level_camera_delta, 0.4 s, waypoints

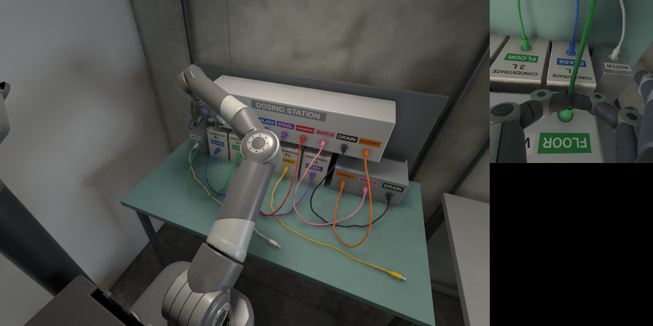R -162 591 966, 9 91 42, -95 -5 32, 0, tips 0 -13 158, 30 94 176, 0 7 161, -30 94 177. Base. Camera 1648, -1 65 76, 100 2 0

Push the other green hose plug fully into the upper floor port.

R514504516502500499501t500520486i500500500m500468474r500500500 B500500500
